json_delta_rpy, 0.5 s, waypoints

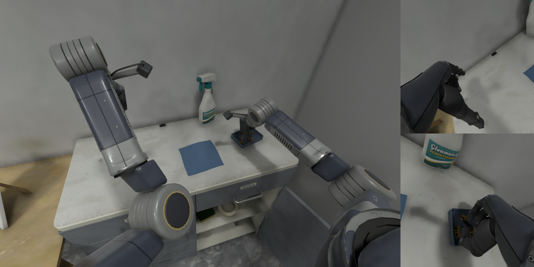R 611 -366 42, 0 0 -100, 95 -32 0, 4, tips 18 32 107, 18 59 108, 6 45 65, -10 42 57, -22 41 52. L 589 62 247, 0 0 -100, -100 0 0, 72, tips 15 12 123, 15 -106 124, 6 -43 74, -10 -40 66, -21 -39 59. Camera 114 -26 571, 71 -22 -67, -29 -96 0

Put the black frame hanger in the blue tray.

{"right": {"position": {"x": 10.1, "y": -14.6, "z": -0.3}, "rotation": {"roll": 0.2, "pitch": 0.2, "yaw": -21.6}, "grip": 0.00, "thumb": {"thumb_x": -2.0, "thumb_y": 3.0, "thumb_z": -2.0}, "index": {"index_x": 0.5, "index_y": -4.6, "index_z": -2.2}, "middle": {"middle_x": 0.0, "middle_y": 0.1, "middle_z": 0.0}, "ring": {"ring_x": -0.1, "ring_y": 0.2, "ring_z": -0.4}, "little": {"little_x": 0.6, "little_y": -0.4, "little_z": 0.7}}, "left": {"position": {"x": 0.1, "y": -0.1, "z": 0.1}, "rotation": {"roll": 0.0, "pitch": -0.1, "yaw": 0.0}, "thumb": {"thumb_x": -0.1, "thumb_y": -0.3, "thumb_z": 0.1}, "index": {"index_x": 0.1, "index_y": -0.1, "index_z": 0.3}, "middle": {"middle_x": -0.1, "middle_y": 0.2, "middle_z": 0.1}, "ring": {"ring_x": 0.0, "ring_y": -0.1, "ring_z": -0.1}, "little": {"little_x": 0.8, "little_y": 0.6, "little_z": 0.4}}}
